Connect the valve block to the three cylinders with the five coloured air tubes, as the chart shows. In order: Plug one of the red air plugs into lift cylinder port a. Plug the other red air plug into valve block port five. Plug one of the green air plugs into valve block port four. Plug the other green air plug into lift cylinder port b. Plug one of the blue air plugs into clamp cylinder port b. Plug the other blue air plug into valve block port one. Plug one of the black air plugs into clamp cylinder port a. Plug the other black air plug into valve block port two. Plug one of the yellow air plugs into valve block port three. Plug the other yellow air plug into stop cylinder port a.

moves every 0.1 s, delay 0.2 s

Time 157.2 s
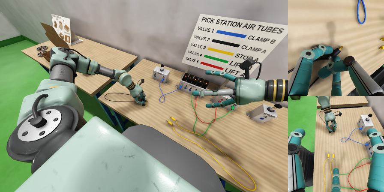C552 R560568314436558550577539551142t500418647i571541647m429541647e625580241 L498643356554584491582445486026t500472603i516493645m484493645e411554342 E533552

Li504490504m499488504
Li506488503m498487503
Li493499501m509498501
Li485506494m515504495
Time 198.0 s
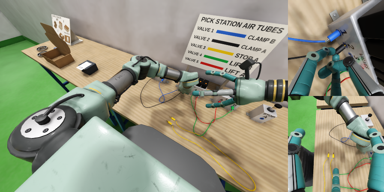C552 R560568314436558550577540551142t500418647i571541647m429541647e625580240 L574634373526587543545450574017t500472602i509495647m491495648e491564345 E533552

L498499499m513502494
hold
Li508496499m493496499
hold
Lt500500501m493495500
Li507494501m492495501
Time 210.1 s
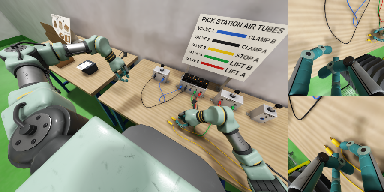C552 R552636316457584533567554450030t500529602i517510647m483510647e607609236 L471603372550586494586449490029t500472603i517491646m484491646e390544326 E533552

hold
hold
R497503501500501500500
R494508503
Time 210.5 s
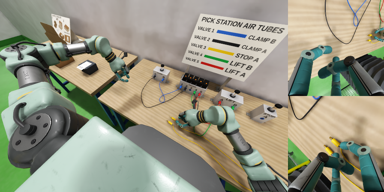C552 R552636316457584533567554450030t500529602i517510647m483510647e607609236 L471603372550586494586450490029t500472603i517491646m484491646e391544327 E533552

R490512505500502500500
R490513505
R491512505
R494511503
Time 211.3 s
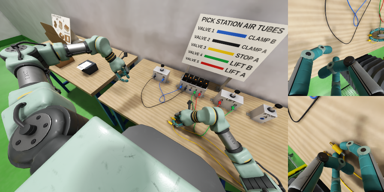C552 R548642319457584534566554449027t500529602i516508646m484508646e602612238 L471603372550586494586450490029t500472603i517491646m484491646e391544327 E533552

Ri502506502m499507502
Ri503509503m499510503
Ri504512504m498513504
Ri490500500m511502500
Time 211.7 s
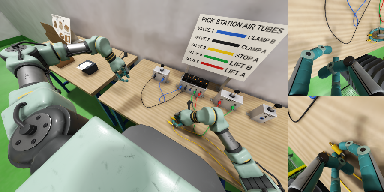C552 R548643319457584534566555449026t500529602i516507645m484507646e602612238 L471603372550586494586450490029t500472602i517491646m484491646e391544327 E533552

R500505498i488498498m513499498
Ri487498497m513499497
Ri492502498m508503498
Ri493504499m507505499
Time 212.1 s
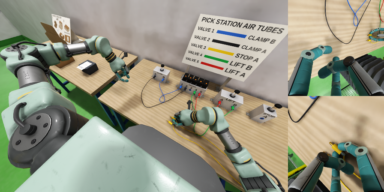C552 R548643319457584534566554449021t500529602i513506646m488506646e602612238 L471603372550586494586450490029t500472603i517491646m484491646e391544327 E533552

hold
hold
hold
hold
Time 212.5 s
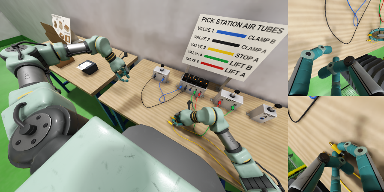C552 R548643319457584534566554449021t500529603i512506646m488506646e602612238 L471603372550586494586450490029t500472603i517491646m484491646e391544327 E533552

hold
Rt500499498i484492490m516492490
Rt500499499
Ri484493491m516493491
Rt500500501i485498493m515498493
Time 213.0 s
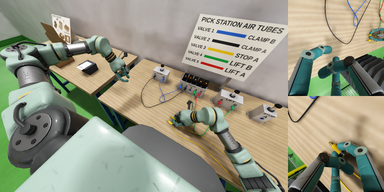C552 R548644319457584533566554448019t500528601i512501645m488502645e602612238 L471603372550586494586450490029t500472602i517491646m484491646e391544327 E533552

hold
hold
hold
hold
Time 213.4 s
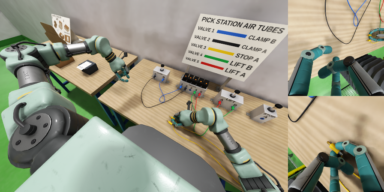C552 R548644319457584533566554448019t500528602i512500644m488500644e602612237 L471603372550586494586450490029t500472603i517491646m484491646e391544327 E533552

hold
R501491500500503500500
R502482501500507500500e508490506
R506471506500514500500e512484511
R509467511500519500500e515478516
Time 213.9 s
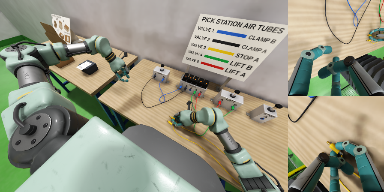C552 R548643319458584534566554447019t500528602i512500645m488501645e602612237 L471603372550586494586450490029t500472602i517491646m484491646e391544327 E533552

R512468516499522500500e513477519
R514473519499523500500e511476520
R516478522499523500500e509477520
R516483522500522500500e506480519
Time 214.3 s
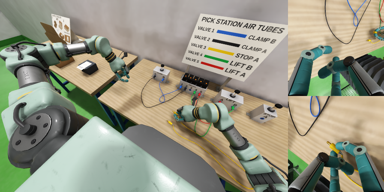C552 R552632324468585542551553432019t500528602i512501645m488501645e607604243 L471603372550586494586450490029t500472603i517491646m484491646e391544327 E533552

R512489516500516500500e503486514
hold
hold
hold
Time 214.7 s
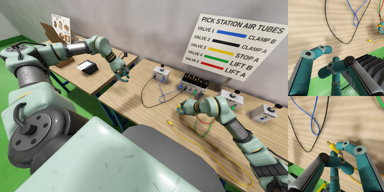C552 R556628331477585548536553423019t500528602i512501645m488501645e609599248 L471603371550586494586450490029t500472603i517491646m484491646e391544326 E533552

hold
R507495507500508499500e501493508
R513493516500515499500e501487515
R518491524500522499500e501481521
R519494526499523500500e502476523
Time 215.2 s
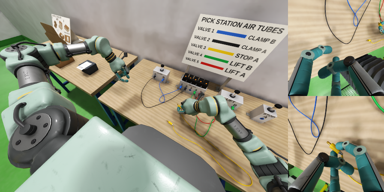C552 R558627333481585549530553421019t500528602i512501645m488501645e609597250 L471603371550586494586450490029t500472602i517491646m484491646e390544327 E533552

R520495527499524500500e502472524
R520497527499524500500e501469525
R520499527500524500500e498470526
R521501527500523500500e495473526
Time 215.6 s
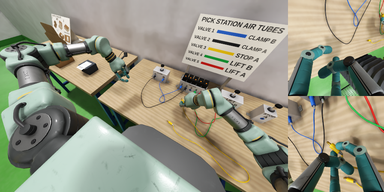C552 R565626343495586552507552415019t500528602i512501645m488501645e610588257 L471603371550586494586450490029t500472603i517491646m484491646e391544326 E533552

R521502528500523500500e491477526
R521504528499523500500e486481526
R520506528499524500500e482484526
R520509527499523500500e478488526
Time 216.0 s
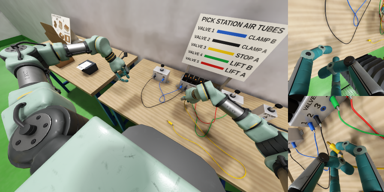C552 R572627353509586550484551416019t500528602i512501645m488501645e608580266 L471603371550586494586450490029t500472603i517491646m484491646e390544326 E533552

R519511525500522500500e476491526
R517513522500520500500e476493523
R512512517500516500500e478495519
R508509511500511500500e483497514
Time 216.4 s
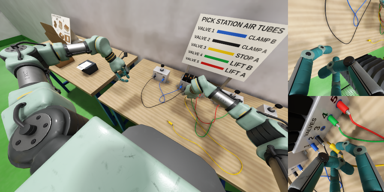C552 R579631362522587545462550422019t500528602i512501645m488501645e601576273 L471603371550586494586450490029t500472603i517491646m484491646e391544326 E533552

R504505504500506500500e489499508
hold
hold
hold
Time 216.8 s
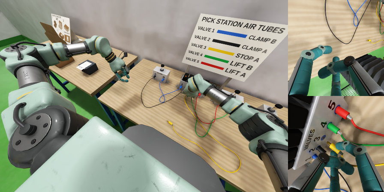C552 R581634365526587542454550426019t500528602i512501645m488501645e597575276 L471603371550586494586450490029t500472603i517491646m484491646e391544326 E533552

hold
R502499502500501500500
R503499506e492495508
R504499507499502501500e490494510
R504499506e492491509
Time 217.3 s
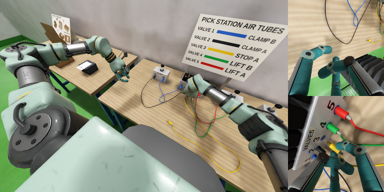C552 R581634365526587542454550426019t500528602i512501645m488501645e596575277 L471603371550586494586450490029t500472602i517491646m484491646e390544326 E533552

R504498504e494492507
R503498503e494494507
R503498504e494494506
R504498504e493495507
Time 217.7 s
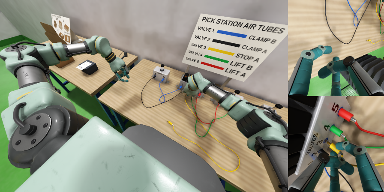C552 R583634368526587541453549426019t500528602i512501645m488501645e595572279 L471603371550586494586450490029t500472603i517491646m484491646e391544326 E533552

hold
hold
hold
hold
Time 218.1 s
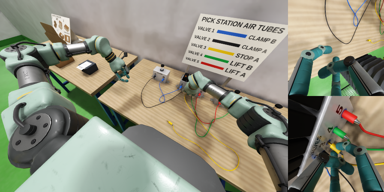C552 R584634370526587541453548427018t500528602i512501645m489501645e594570280 L471603371550586494586450490029t500472602i517491646m484491646e391544326 E533552

hold
R502499500
R502498501501500501500e497497503
R504499501504500506500e506499496
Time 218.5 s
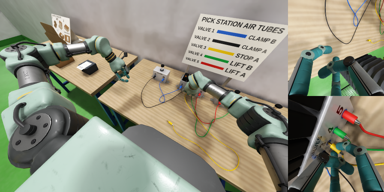C552 R584634370526587541453549427018t500528602i512502645m489501645e594570280 L471603371550586494586450490029t500472603i517491646m484491646e391544326 E533552

R505498500508500513500e517505487
R506499499512500518500
R506499499512500518500
R505499501505500507500
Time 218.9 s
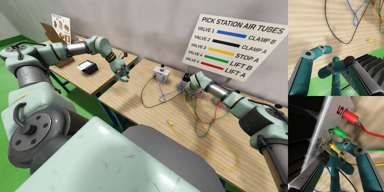C552 R584634370521587544450548428019t500528602i512503645m489502645e597570279 L471603371550586494586450490029t500472603i517491646m484491646e391544326 E533552

R502498502497500495500
R500498504491500484500e474480526
R500498504489500481500e469476529
R501497504492500486500e474480523
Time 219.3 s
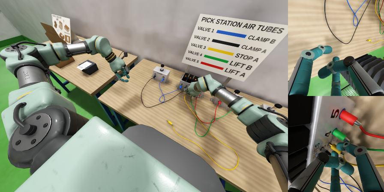C552 R584634371513587548445547431019t500528602i512504645m489503645e599571278 L471603372550586494586450489029t500472602i517491646m484491646e390544327 E533552

hold
hold
R504499500
hold
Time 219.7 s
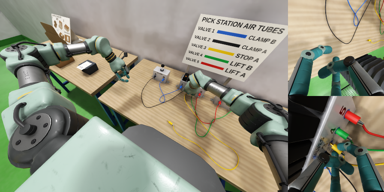C552 R584634371525588541452548426019t500528602i512505646m489504645e594566282 L471603372550586494586450490029t500472603i517491646m484491646e391544327 E533552

hold
R503498500
R503497500501500500500
R505497500505500506500
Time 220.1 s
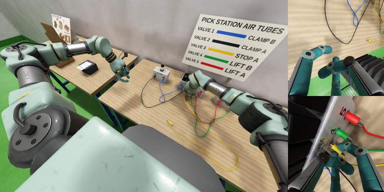C552 R584634371525588541452548426019t500528602i512505645m489504645e593566282 L471603372550586494586450489029t500472602i517491646m484491646e391544327 E533552

R506498500507500510500
R505499500503501504500
R502498502497500494500
R500498504491500484500
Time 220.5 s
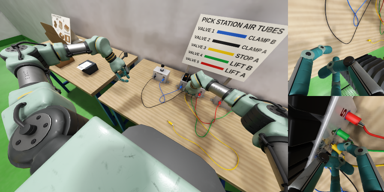C552 R585634371519587545449548428019t500528602i512505645m489504645e597568279 L471603371550586494586450490029t500472603i517491646m484491646e391544326 E533552

R500498504490500482500
R502498503496500492500e480490515
R505498501503500504500
R507498500506501509500
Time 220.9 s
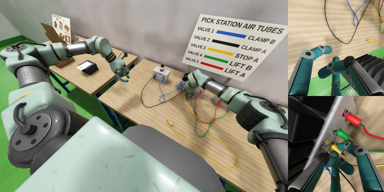C552 R585634372530587538455548425019t500528602i512505646m489504645e590565285 L471603372550586494586450490029t500472602i517491646m484491646e391544327 E533552

hold
hold
R503499501501500500500
hold
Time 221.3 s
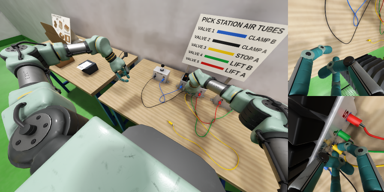C552 R585633372526588540452548426019t500528602i512506646m489504645e592563284 L471603371550586494586450489029t500472603i517491646m484491646e391544327 E533552

Rt500500498i503502499m497502498
R503499500i507504499m493504499
Ri507504499m493504499
Ri508505500m493504499
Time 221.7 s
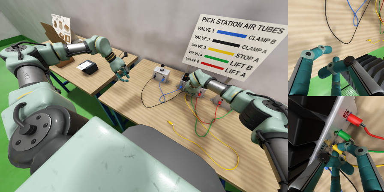C552 R586633372526588541453548426021t500528601i513506645m488505644e593564284 L471603371550586494586450490029t500472603i517491646m484491646e391544327 E533552

Ri505502502m490506501
Rt500500501i504502503m487507503
Rt500500502i500498503m486507505
Ri498496502m490503504
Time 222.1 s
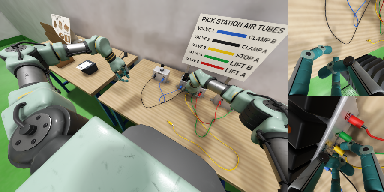C552 R585633372526587541452548427030t500528600i518510644m483509642e592563283 L471603371550586494586450490029t500472602i517491646m484491646e390544326 E533552

Ri497495502m495499504
Rt500500501i498494501m500495503
Ri499496500m503492502
Ri500501498m504491500
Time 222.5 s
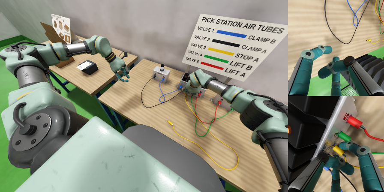C552 R586633372526588541452548427031t500528602i516507647m479512645e593563283 L471603371550586494586450490029t500472603i517491646m484491646e391544327 E533552

Ri501503498m504492498
Ri502504499m502498498
R500499497m498504498
R496500492501499499500m496510499
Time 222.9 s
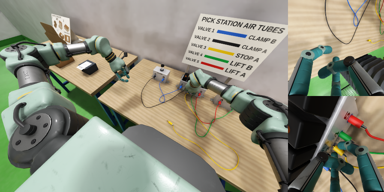C552 R585633372526588541453548426024t500528603i515505646m484504646e592564283 L471603371550586494586450490029t500472602i517491646m484491646e391544326 E533552

R492501486501498499500m497512499
R491501485502497499500m495512500
R493500488i500501500m497504502
Rm500497503 L500498498
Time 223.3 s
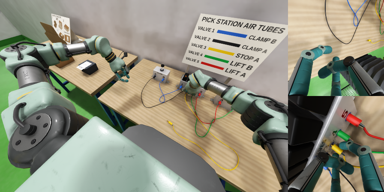C552 R584634370526587542454549426029t500528603i517508646m483512643e595564281 L471603371550586494586450490029t500472603i517491646m484491646e391544326 E533552

Ri500501501m502494503
R499499498
hold
hold
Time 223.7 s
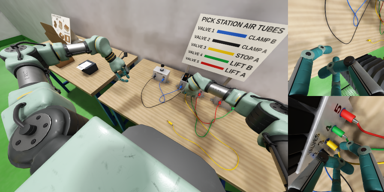C552 R583634368526586543455550426030t500528603i517509646m482512647e596564281 L471603371550586494586450490029t500472602i517491646m484491646e390544326 E533552

Rm501499500
hold
Ri489494498m510494498
Rm511494498
Ri488494497m511494497
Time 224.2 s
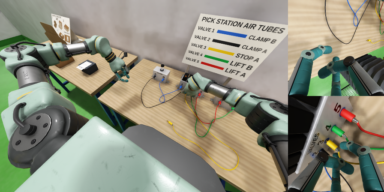C552 R582634368526587543455550426028t500528603i517509647m483510647e596564281 L471603371550586494586450490029t500472602i517491646m484491646e390544326 E533552

Ri487494495m509495497
Ri486494493
hold
Rt500500498m512495494
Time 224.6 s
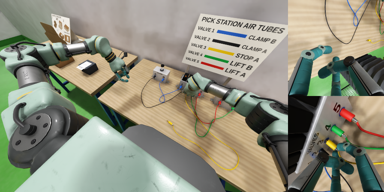C552 R582634368526587543455550426017t500528603i510504647m490505646e596564281 L471603371550586494586450490029t500472603i517491646m484491646e390544326 E533552

Rm516495492
hold
Rm514495493
Rm513496493
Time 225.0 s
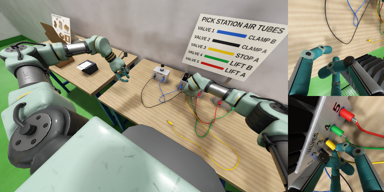C552 R582634368526587543455550426016t500528601i509503646m491503646e596564281 L471603371550586494586450490029t500472602i517491646m484491646e391544326 E533552

Rt500500501
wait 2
R504498502
R506497504
R509496507
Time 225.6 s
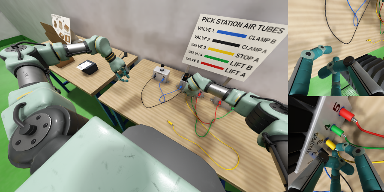C552 R582634368526587543455550426016t500528602i509503646m491503646e596564281 L471603371550586494586450490029t500472602i517491646m484491646e391544326 E533552

R510496509
R510496510t500499498
R510497510500500498500i488491493m512491493
R509497509496500493500t500500499m512490492
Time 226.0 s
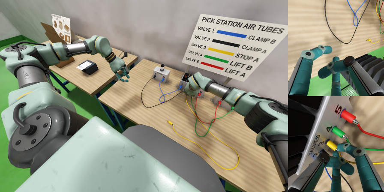C552 R584634370525587542455549426019t500528602i510508647m492507646e595564282 L471603372550586494586450489029t500472603i517491646m484491646e391544327 E533552

R507497508493500486500t500500501
R506497509490500481500i488491493m513491493
R505497508491500481500t500500502
R507497507497500491500
